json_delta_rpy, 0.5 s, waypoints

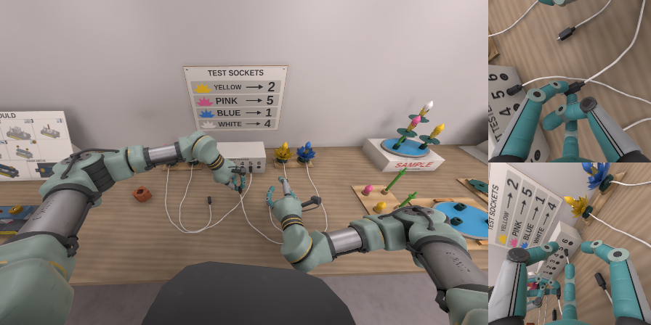R 511 -89 966, 98 12 -16, -15 -2 -99, 40, tips 0 -28 146, 24 14 146, -24 14 147. L 529 65 922, 9 -45 -89, -99 -14 -3, 19, tips 0 -29 102, 12 -3 148, -11 -2 148. Base. Head 5 42. Camera 110 7 1438, 74 6 -67, 9 -100 0

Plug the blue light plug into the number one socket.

{"right": {"position": {"x": -9.3, "y": 126.3, "z": 1.2}, "rotation": {"roll": 0.1, "pitch": 0.0, "yaw": 0.0}, "thumb": {"thumb_x": 0.0, "thumb_y": -0.1, "thumb_z": 0.0}, "index": {"index_x": 0.0, "index_y": 0.1, "index_z": -0.1}, "middle": {"middle_x": -0.1, "middle_y": 0.0, "middle_z": -0.1}}, "left": {"position": {"x": 23.1, "y": 41.5, "z": 8.9}, "rotation": {"roll": -20.1, "pitch": -1.4, "yaw": 0.7}, "grip": 0.03, "thumb": {"thumb_x": 0.0, "thumb_y": 0.2, "thumb_z": -0.7}, "index": {"index_x": -14.5, "index_y": 2.3, "index_z": -6.3}, "middle": {"middle_x": 14.8, "middle_y": 1.0, "middle_z": -6.4}}, "base": {"forward": 0.2, "left": 0.0, "turn_left": 0.0}}
